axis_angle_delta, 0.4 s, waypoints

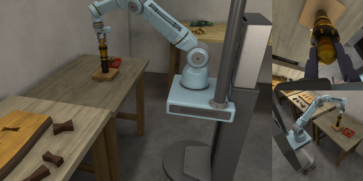R 675 -125 1031, 0 0 -100, -76 -65 0, 28. Base. Camera 68 1087 1419, 26 -83 -49, -96 -28 -3

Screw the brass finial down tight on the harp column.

position: 0.2 -1.4 -0.2; rotation: 0.00 0.01 -1.00 55.0; gripper: 0.0
